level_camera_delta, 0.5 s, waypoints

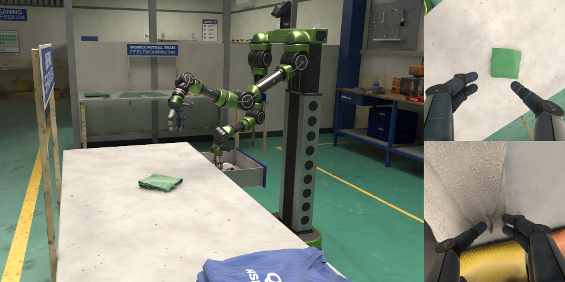R 48 765 2443, 3 99 -10, 28 -10 -95, 25, tips 0 -22 145, 12 21 146, -12 21 147. L -167 388 1850, -6 99 -15, -36 -16 -92, 56, tips 0 37 145, 12 -36 147, -12 -36 147. Base. Camera 1441, 0 23 97, 100 -1 0

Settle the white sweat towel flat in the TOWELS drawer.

R501498495494500499516t500489501i500505500m500505500 L500500500500500500501t500501500i500500500m500500500 B500500500
